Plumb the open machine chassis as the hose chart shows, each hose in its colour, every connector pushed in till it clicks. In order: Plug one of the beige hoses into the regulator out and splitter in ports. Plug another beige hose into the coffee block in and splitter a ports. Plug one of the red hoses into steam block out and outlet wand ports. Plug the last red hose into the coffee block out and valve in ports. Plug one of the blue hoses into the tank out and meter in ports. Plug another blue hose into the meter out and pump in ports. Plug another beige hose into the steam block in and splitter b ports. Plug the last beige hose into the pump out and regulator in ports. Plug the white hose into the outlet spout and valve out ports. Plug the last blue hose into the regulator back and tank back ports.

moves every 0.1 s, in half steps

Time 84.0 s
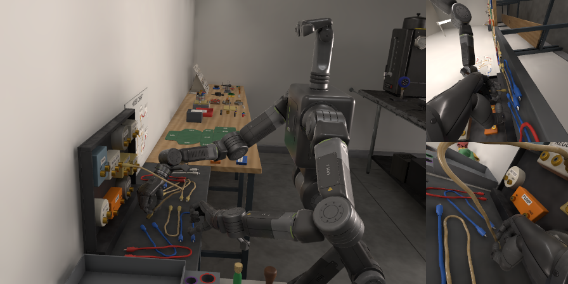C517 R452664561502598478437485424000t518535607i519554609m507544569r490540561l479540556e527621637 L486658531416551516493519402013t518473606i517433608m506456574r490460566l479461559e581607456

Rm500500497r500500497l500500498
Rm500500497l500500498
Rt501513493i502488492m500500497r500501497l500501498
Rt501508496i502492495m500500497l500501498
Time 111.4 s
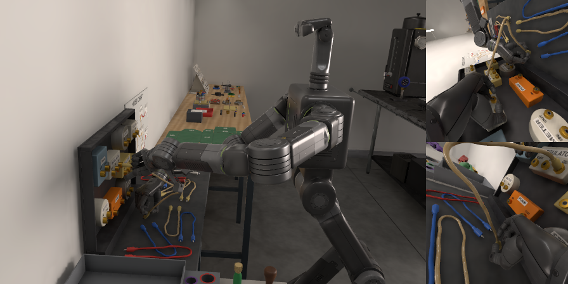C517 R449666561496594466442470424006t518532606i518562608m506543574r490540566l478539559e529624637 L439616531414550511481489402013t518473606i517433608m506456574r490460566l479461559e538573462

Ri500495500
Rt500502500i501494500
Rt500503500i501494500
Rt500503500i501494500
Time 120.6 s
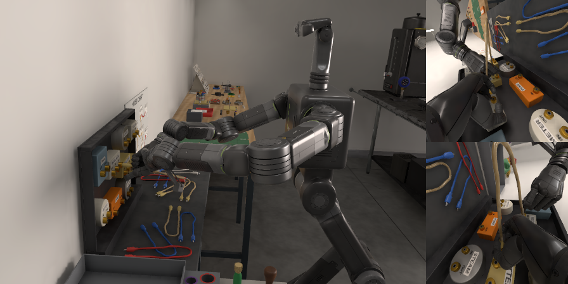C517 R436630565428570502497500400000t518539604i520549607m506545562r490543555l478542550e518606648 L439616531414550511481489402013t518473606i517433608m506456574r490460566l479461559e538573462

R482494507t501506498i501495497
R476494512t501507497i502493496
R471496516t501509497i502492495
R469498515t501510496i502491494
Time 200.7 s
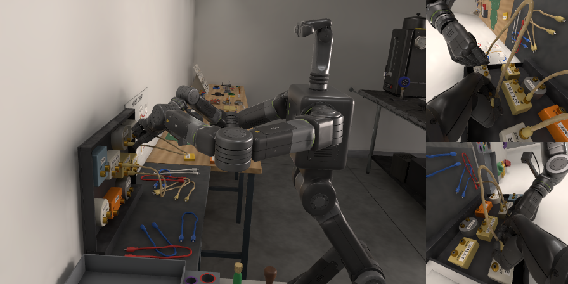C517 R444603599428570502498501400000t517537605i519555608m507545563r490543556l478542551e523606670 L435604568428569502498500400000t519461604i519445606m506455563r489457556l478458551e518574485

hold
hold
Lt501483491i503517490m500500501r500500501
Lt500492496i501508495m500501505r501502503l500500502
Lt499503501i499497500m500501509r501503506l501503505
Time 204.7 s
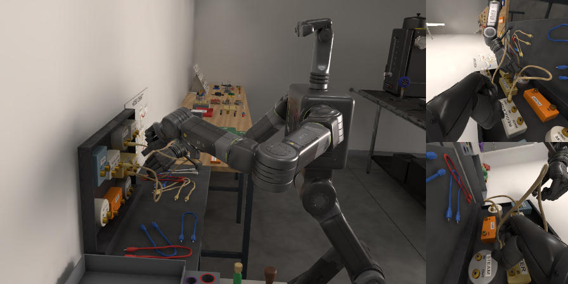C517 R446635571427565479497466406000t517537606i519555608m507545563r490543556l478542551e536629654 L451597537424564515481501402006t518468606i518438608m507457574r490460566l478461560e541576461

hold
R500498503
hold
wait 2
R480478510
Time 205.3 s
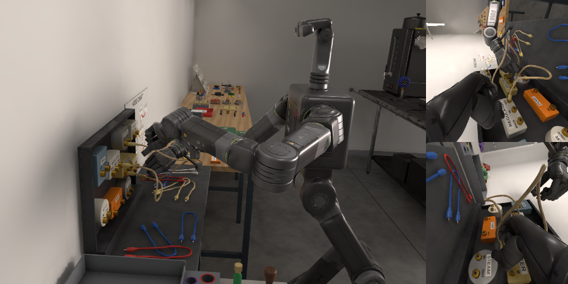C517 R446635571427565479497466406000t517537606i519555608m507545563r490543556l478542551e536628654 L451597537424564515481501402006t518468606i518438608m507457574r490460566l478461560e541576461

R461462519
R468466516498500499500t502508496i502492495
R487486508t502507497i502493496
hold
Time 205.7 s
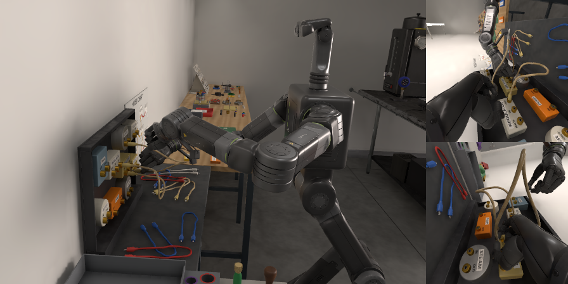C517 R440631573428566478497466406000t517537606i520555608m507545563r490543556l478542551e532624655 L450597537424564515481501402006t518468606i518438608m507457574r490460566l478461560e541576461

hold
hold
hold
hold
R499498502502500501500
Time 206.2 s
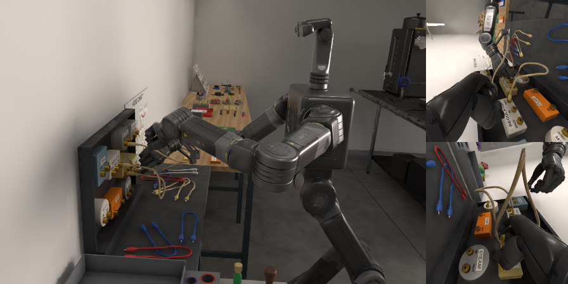C517 R440630573428566478497466406000t517537606i520555608m507545563r490543556l478542551e532624655 L451597537424564515481501402006t518468606i518438608m507457574r490460566l478461560e541576461

R496498502
R494498501
R493498502
R493496502
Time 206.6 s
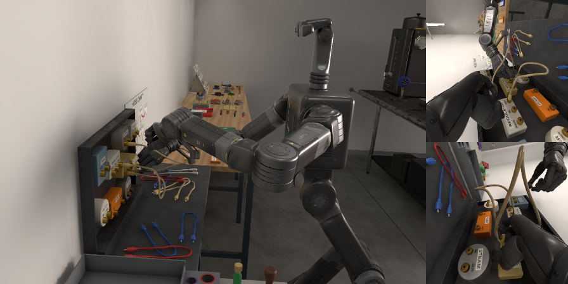C517 R438630573427565479497467406000t517537606i520555608m507545563r490543556l478542551e531623654 L451597537424564515481501402006t518468606i518438608m507457574r490460566l478461560e541576461

R495496504
R495496504t501509496i500491495
R492496504t501511495i500490494
Rt501512494i501488493
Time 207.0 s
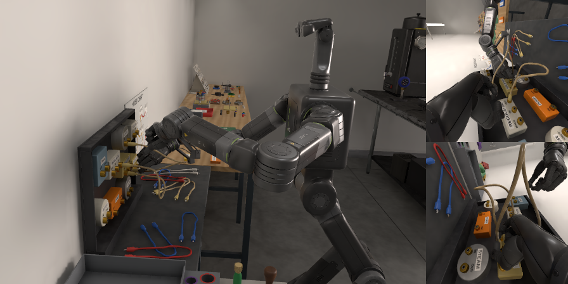C517 R438630573428566478498466406000t517537605i519555608m507545563r490543556l478542551e530623654 L451597537424564515481501402006t518468606i518438608m507457574r490460566l478461560e541576461

R490494507t502514493i503487492
Rt502515492i503486491
Ri502486491
hold
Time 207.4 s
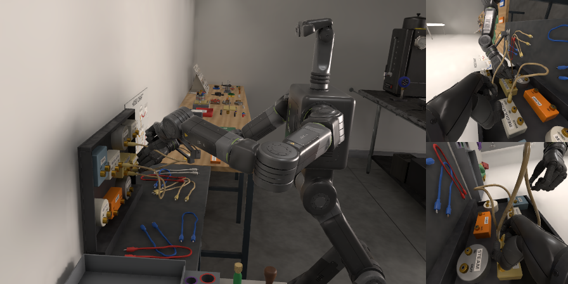C517 R438630573428566478498467406000t518537605i519554607m507545563r490543556l478542551e530622654 L451597537424564515481501402006t518468606i518438608m507457574r490460566l478461560e541576461

Rt502515492
hold
hold
hold
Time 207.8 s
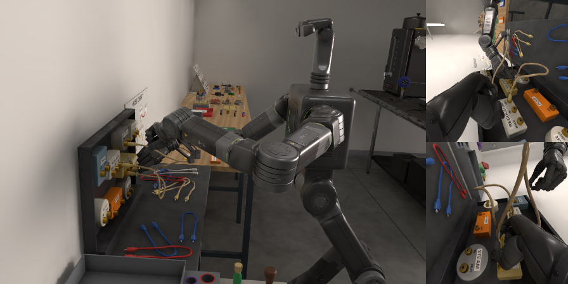C517 R438630573428566478498467406000t518537605i519554607m507545563r490543556l478542551e530622654 L451597537424564515481501402006t518468606i518438608m507457574r490460566l478461560e541576461

R480496513t502518491i503484490
R471494519500500503500t503519489i504482488
R464496518t502519490
R459498519
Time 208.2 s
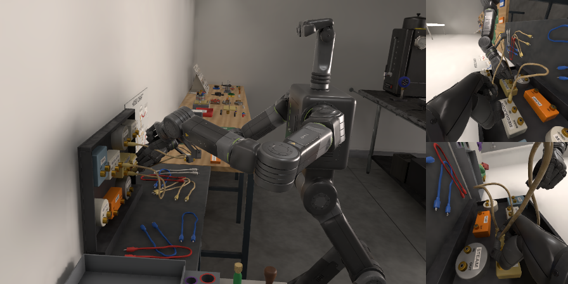C517 R437629574428565478499467406000t519539602i520553604m507545563r490543556l478542551e529621654 L452597537424563515481501402006t518468606i518438608m507457574r490460566l478461560e541576461

R460502517t501518493i503483493
Rt501517494i503484494
R474504511
R484504505
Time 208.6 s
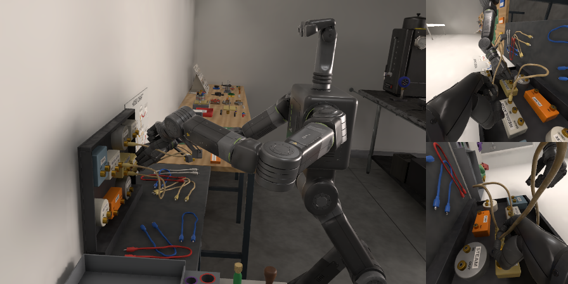C517 R437629574427565477499467406000t519540601i520553603m507545563r490543556l478542551e528621654 L452597537424563515481501402006t518468606i518438608m507457574r490460566l478461560e541576461

R485504504
hold
Ri503485492
hold
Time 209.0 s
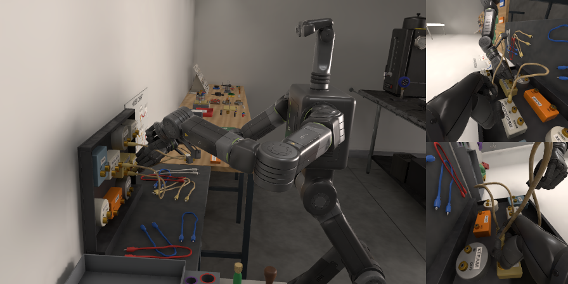C517 R437630574427565478499467406000t518541602i520552604m507545563r490543556l478542551e529622654 L451597537424564515481501402006t518468606i518438608m507457574r490460566l478461560e541576461

hold
hold
hold
R489498504
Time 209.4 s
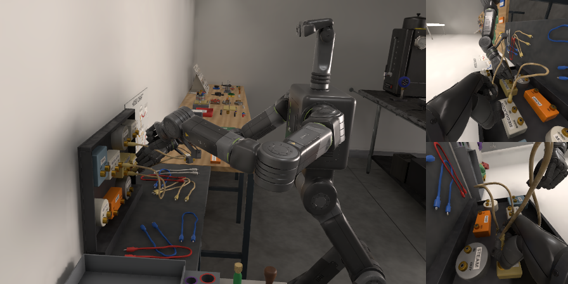C517 R437630574427565478499467406000t518541602i520552605m507545563r490543556l478542551e529621654 L451597537424563515481501402006t518468606i518438608m507457574r490460566l478461560e541576461

R496498502
R498498503498502499500
R494496505500504497500
R484496511t502515492
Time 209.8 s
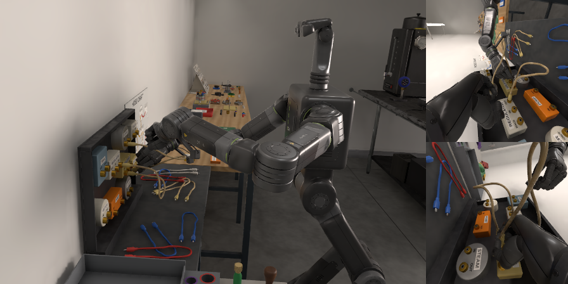C517 R437630573428566479497466406000t518541603i520552606m507545563r490543556l478542551e530622654 L451597537424564515481501402006t518468606i518438608m507457574r490460566l478461560e541576461

R475496514
R466496519
R457498521
R466506512t502516491i503485490
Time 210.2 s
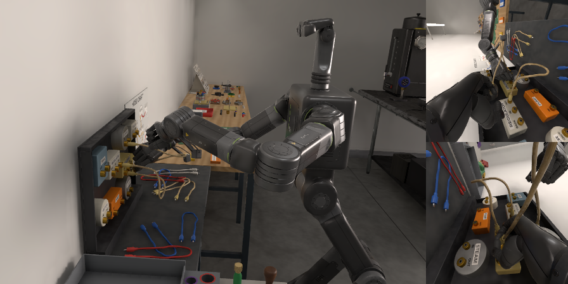C517 R434630575428566479497467406000t518541604i520550606m506545561r490543556l478542551e528620654 L451597537424564515481501402006t518468606i518438608m507457574r490460566l478461560e541576461

R477506508t503518489i504484488m500500502
R489496502
R490494500t503519488
R490492500i504484487
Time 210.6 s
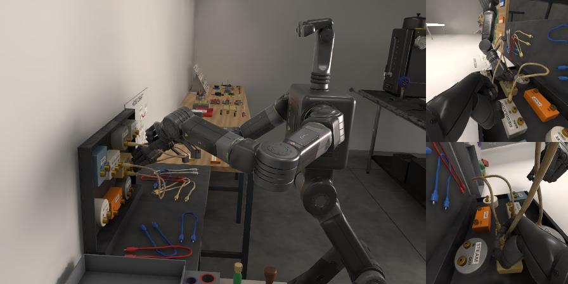C517 R433630575428566479497467406000t518541605i520550607m506546561r490543556l478542551e527620653 L451597537424564515481501402006t518468606i518438608m507457574r490460566l478461560e541576461

R489490502
R488488506
R488488509
R489490512
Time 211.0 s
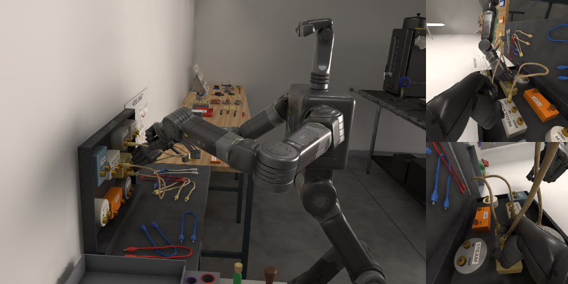C517 R433630575428566479497467406000t518541605i520550607m506546561r490543556l478542551e527619653 L451597537424564515481501402006t518468606i518438608m507457574r490460566l478461560e541576461

R489492512
R489494512
R490496510
R490494507
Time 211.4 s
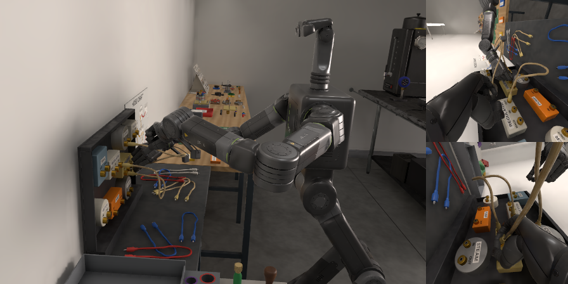C517 R433630576428566479497467406000t518541605i520550607m506546561r490543556l478542551e527620654 L451597537424564515481501402006t518468606i518438608m507457574r490460566l478461560e541576461

R490492503
R502492497
R513492492
R512494494
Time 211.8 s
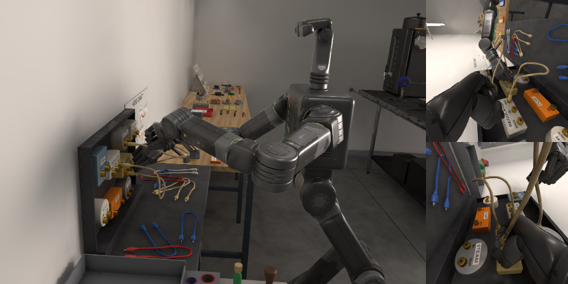C517 R434630575428566480496467406000t518541605i519550607m506546562r490543556l478542551e528620654 L450597537424564515481501402006t518468606i518438608m507457574r490460566l478461560e541576461

Ri504483487
Rt503518489i504484488
Rt502514492i503488491
Ri503487491
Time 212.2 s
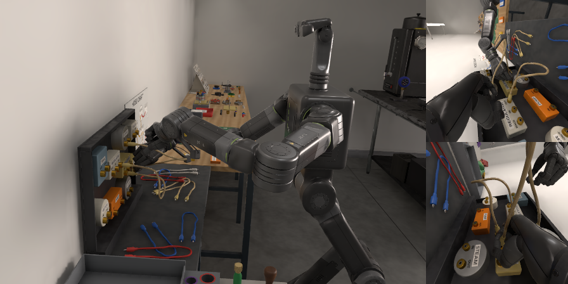C517 R435629574427566479497467406000t518541605i519550608m507546562r490543556l478542551e528621654 L451597537424564515481501402006t518468606i518438608m507457574r490460566l478461560e541576461

hold
hold
Ri503487490
Rt502514492
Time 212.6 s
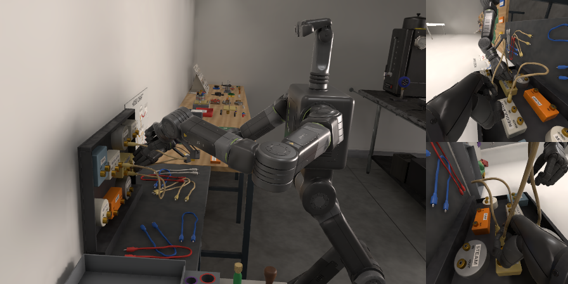C517 R434630574427566479496467406000t518541606i519550608m507546562r490543556l478542551e528621654 L451597537424564515481501402006t518468606i518438608m507457574r490460566l478461560e541576461

R509498502t502513492i503488491
R519498501t502512493i503489492
R524498501
R524498501i502489492
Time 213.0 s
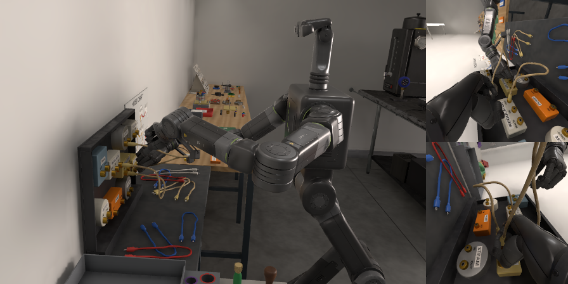C517 R438630574427566479496467406000t518541606i519550608m507546562r490543556l478542551e530622655 L451597537424564515481501402006t518468606i518438608m507457574r490460566l478461560e541576461

R527504497499498502500t501511494
R532510494i502490493
R526510495
R514502498
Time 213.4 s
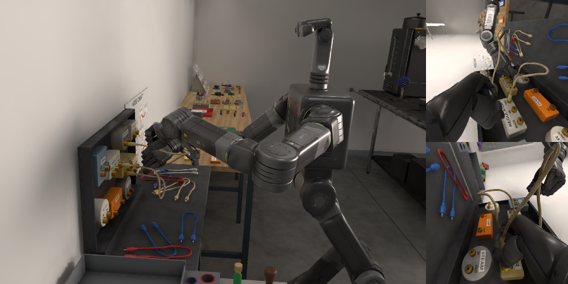C517 R442631573427565479497466406000t518541606i520550608m507546562r490543556l478542551e533625656 L451597537424564515481501402006t518468606i518438608m507457574r490460566l478461560e541576461

hold
R502498501500498500500
hold
hold
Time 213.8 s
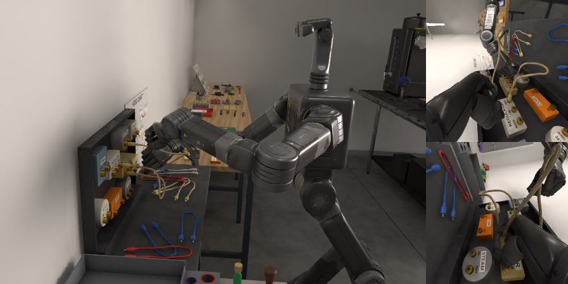C517 R443632573428565478498466406000t517541606i520550608m507546562r490543556l478542551e533625656 L451597537424564515481501402006t518468606i518438608m507457574r490460566l478461560e541576461

hold
L496504512500506500500
L489510519499514502500
L485514521497524500500
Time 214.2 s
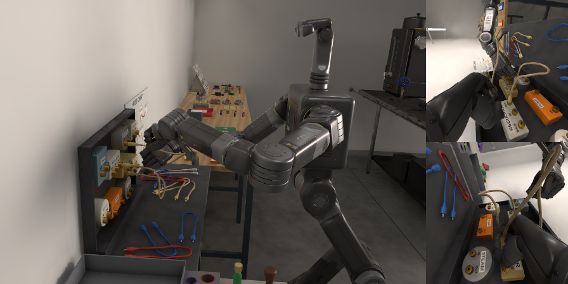C517 R443632573427565478498466406000t517541606i520550608m507546562r490543556l478542551e533625656 L449599539425563520474500403006t518468606i518438608m507457574r490460566l478461560e539577462

L486512519497532500500
L490510517499536502500
L491508516499538502500
L491508516499538502500
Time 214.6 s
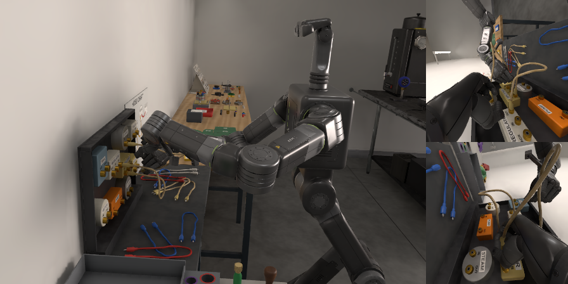C517 R443632573427565478498466406000t517541606i520550608m507546562r490543556l478542551e533625656 L446602543432564537451499413006t518468606i518438608m507457574r490460566l478461560e532581469

L491508516498536503500
L491510516498538503500
L491508516499538504500
L489508519500536503500e457492555
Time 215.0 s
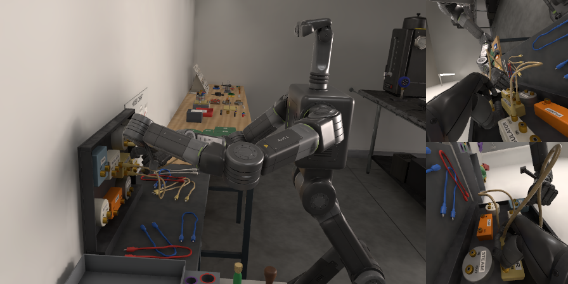C517 R443632573427565478498466406000t517541606i520550608m507546562r490543556l478542551e533625656 L445604546442562552431497427006t518468606i518438608m507457574r490460566l478461560e524583478

L489510519499534502500
L487512520499528502500
L486512522499518502500
L492508514499508502500
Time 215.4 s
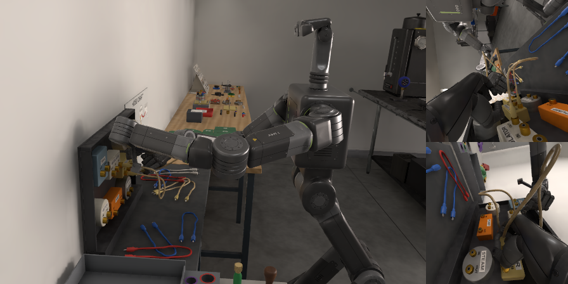C517 R442632573428565478498466406000t517541606i520550608m507546562r490543556l478542551e533625656 L442607551453562563418496443006t518468606i518438608m507457574r490460566l478461560e516581489

L500502507
hold
hold
hold
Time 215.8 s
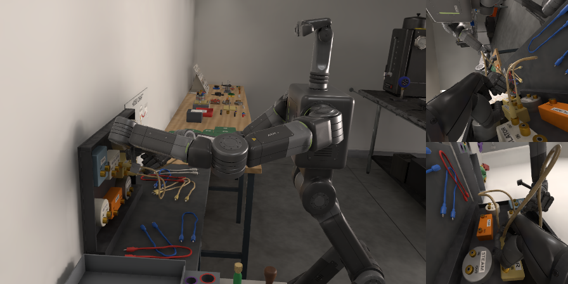C517 R443632573427565478498466406000t517541606i520550608m507546562r490543556l478542551e533625656 L442607551453562563418496443006t518468606i518438608m507457574r490460566l478461560e516581491

R498496503
R492494504
R488494503
R485494504
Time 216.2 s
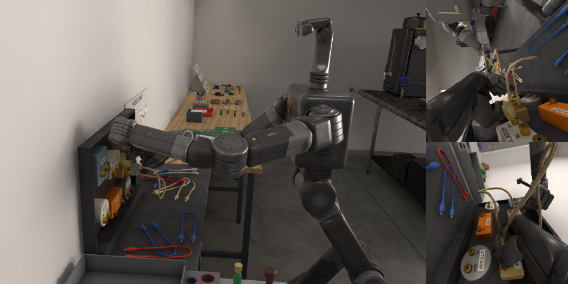C517 R440631573428565478498466406000t517541606i520550608m507546562r490543556l478542551e532624656 L441607551453562563418496443006t518468606i518438608m507457574r490460566l478461560e516581491

R485492504
R485492504
R488494503
R489494504
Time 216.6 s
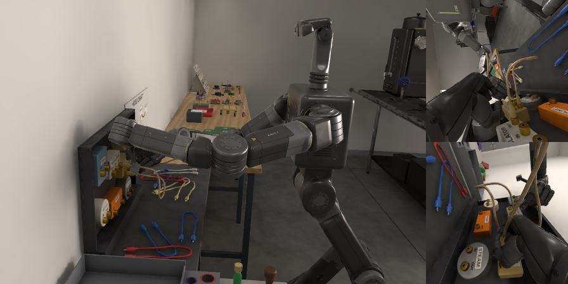C517 R437631574428565478498466406000t517541606i520550608m507546562r490543556l478542551e530622655 L441607551453562563418496443006t518468606i518438608m507457574r490460566l478461560e516581491

hold
R499496502
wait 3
R500500503
R498500503
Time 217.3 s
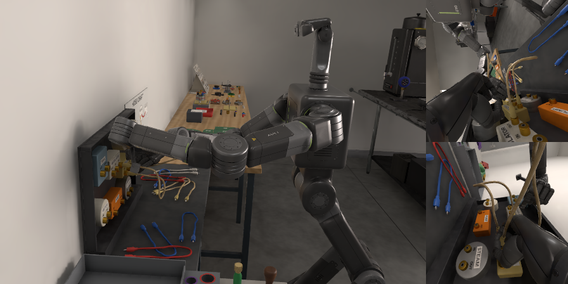C517 R436630574427565478498466406000t517541606i520550608m507546562r490543556l478542551e529621655 L441607551453562563418496443006t518468606i518438608m507457574r490460566l478461560e516581490

R496500502
R494498501
R494498501
R495496504
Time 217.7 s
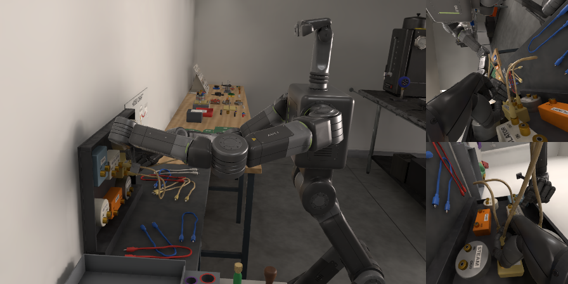C517 R435631574428565478498466406000t517541606i520550608m507546562r490543556l478542551e528620654 L441607551453562563418496443006t518468606i518438608m507457574r490460566l478461560e516581490

R495496504
hold
R496498502i502489492
R496498502t502513492i502488491
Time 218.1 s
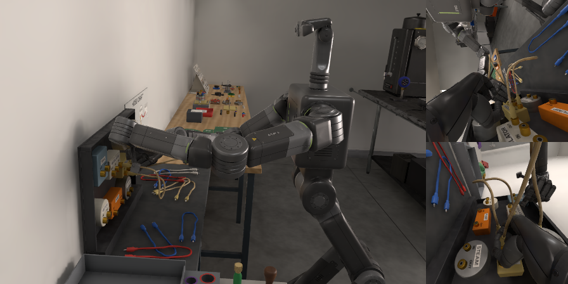C517 R434631574427565478498466406000t517541606i520550608m507546562r490543556l478542551e528620654 L442607551453562563418496443006t518468606i518438608m507457574r490460566l478461560e516581491

Rt502514491i503487490
Rt502515491i503486490
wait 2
Rt502513492i503488491m500499501r500500501
Rt501504497i501498496m500498504r500500503l501498502
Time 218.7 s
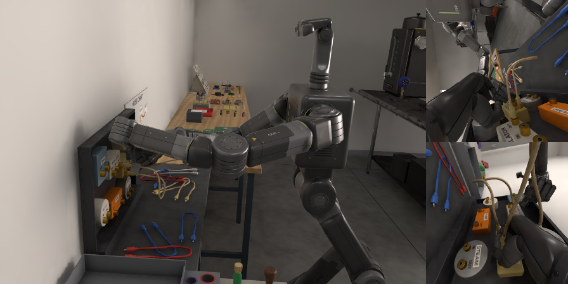C517 R434630574427565478498466406000t517541606i519550608m507545562r490543556l478542551e528620654 L442607551453562563418496443006t518468606i518438608m507457574r490460566l478461560e516581491

Rt500494500i499509499m500499507r500498507l500499504
Rt500489502i498513500m500499507r500498508l500499505
Rt499489503m500499507l500499504
Rt500494500i499507500m500500505r500499503l500500502
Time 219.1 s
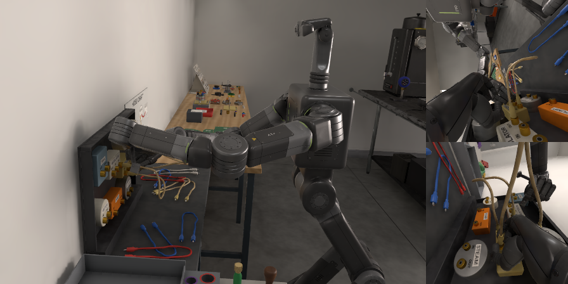C517 R433630574427565478498466406007t517531607i518562607m507543570r490541565l478539557e528620654 L441607551453562563418496443006t518468606i518438608m507457574r490460566l478461560e516581491

Rt500499499m500500504r500500502l501500502
Ri499504501m499500505r500500501
R506496499m499500505
R507492500m499500505l500500501
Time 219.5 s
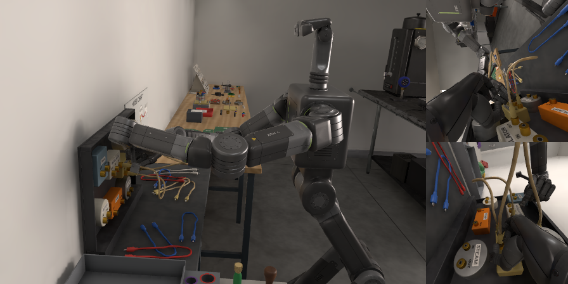C517 R434630574428565478498466406009t517531606i517566608m506543576r490540566l479540558e528620654 L441607551453562563418496443006t518468606i518438608m507457574r490460566l478461560e516581491

R512490501i500499500m500500502
R513488502i500497500m500500499
R516488502
R517492500m500500498l501499501
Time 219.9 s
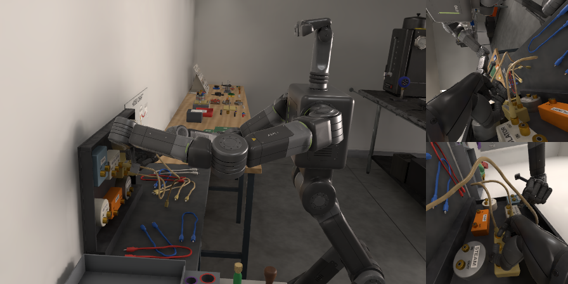C517 R436628574427565478498466406008t517531606i517564608m506543575r490540566l478540559e528620655 L441607551453562563418496443006t518468606i518438608m507457574r490460566l478461560e516581490

R516494499
R510496500
hold
hold
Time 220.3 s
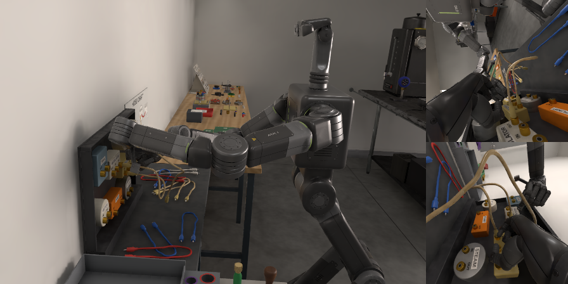C517 R437628574427565478498466406007t517531606i518564608m506543575r490540566l479539560e529621655 L441607551453562563418496443006t518468606i518438608m507457574r490460566l478461560e516581490

hold
hold
hold
hold
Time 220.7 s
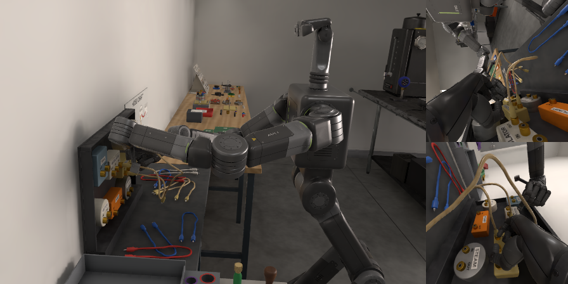C517 R437628574427565478498466406007t517531606i518564608m506543575r490540566l479539560e529621655 L441607551453562563418496443006t518468606i518438608m507457574r490460566l478461560e516581491

hold
hold
hold
hold
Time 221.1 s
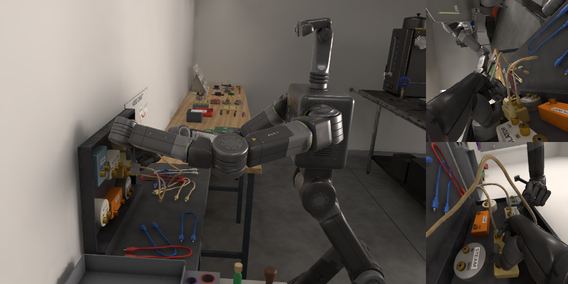C517 R437628574427565478498466406007t517531606i518564608m506543575r490540566l479539560e529621655 L441607551453562563418496443006t518468606i518438608m507457574r490460566l478461560e516581491

hold
hold
hold
hold
